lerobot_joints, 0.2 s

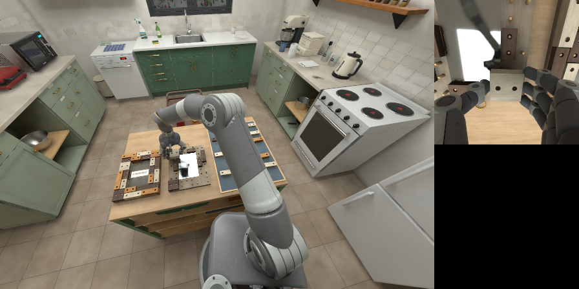R joints -27 51 25 80 -39 62 -64, 533 451 79, -1 4 -100, -24 97 4, 54, tips 0 -40 176, 30 37 178, 0 37 178, -30 37 178. Torso joints 831. Base. Camera 16 160 815, 63 3 -78, 4 -100 0
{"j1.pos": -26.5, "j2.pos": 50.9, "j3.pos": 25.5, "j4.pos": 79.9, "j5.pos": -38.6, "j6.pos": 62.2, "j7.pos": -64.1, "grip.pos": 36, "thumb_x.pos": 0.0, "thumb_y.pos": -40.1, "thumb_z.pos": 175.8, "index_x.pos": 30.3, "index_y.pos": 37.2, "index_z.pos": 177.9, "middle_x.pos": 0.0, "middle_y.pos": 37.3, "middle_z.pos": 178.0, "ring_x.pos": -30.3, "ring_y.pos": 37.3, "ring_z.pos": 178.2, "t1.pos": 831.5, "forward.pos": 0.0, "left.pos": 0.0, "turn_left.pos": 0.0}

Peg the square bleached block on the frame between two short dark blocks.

{"j1.pos": -28.2, "j2.pos": 51.8, "j3.pos": 25.5, "j4.pos": 79.6, "j5.pos": -38.7, "j6.pos": 61.4, "j7.pos": -62.1, "grip.pos": 26, "thumb_x.pos": 0.0, "thumb_y.pos": -31.7, "thumb_z.pos": 174.1, "index_x.pos": 30.3, "index_y.pos": 32.5, "index_z.pos": 177.2, "middle_x.pos": 0.0, "middle_y.pos": 32.6, "middle_z.pos": 177.3, "ring_x.pos": -30.3, "ring_y.pos": 32.6, "ring_z.pos": 177.5, "t1.pos": 831.2, "forward.pos": 0.0, "left.pos": 0.0, "turn_left.pos": 0.0}
